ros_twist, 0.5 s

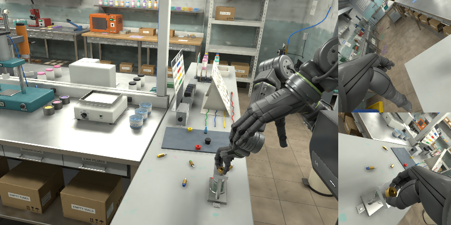R 467 -33 146, 1 0 -100, 34 -94 1, 19, tips 12 23 105, 20 55 105, 5 55 105, -9 36 47, -18 35 42. L 486 301 455, 0 0 -100, -100 0 0, 81, tips 13 10 103, 18 -89 104, 3 -90 105, -11 -90 102, -24 -88 86. Base. Camera 665 771 719, 0 -91 -41, -100 -3 5

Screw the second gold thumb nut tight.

right_twist: {linear: {x: 0.001, y: -0.001, z: -0.001}, angular: {x: -0.01, y: 0.01, z: 1.66}}
right_gripper: {position: 0.024}
right_thumb: {thumb_x: -0.006, thumb_y: -0.028, thumb_z: 0.006}
right_index: {index_x: 0.001, index_y: 0.012, index_z: 0.002}
right_middle: {middle_x: 0.000, middle_y: 0.011, middle_z: 0.003}
right_ring: {ring_x: 0.000, ring_y: 0.000, ring_z: 0.000}
right_little: {little_x: 0.000, little_y: 0.000, little_z: 0.000}
left_twist: {linear: {x: 0.000, y: 0.001, z: 0.000}, angular: {x: 0.00, y: 0.00, z: 0.00}}
left_gripper: {position: 0.081}
left_thumb: {thumb_x: 0.000, thumb_y: 0.000, thumb_z: 0.000}
left_index: {index_x: 0.000, index_y: 0.000, index_z: 0.000}
left_middle: {middle_x: 0.000, middle_y: 0.000, middle_z: 0.000}
left_ring: {ring_x: 0.000, ring_y: 0.000, ring_z: 0.000}
left_little: {little_x: 0.000, little_y: 0.000, little_z: 0.000}
cmd_vel: {linear: {x: 0.000, y: 0.000}, angular: {z: 0.000}}
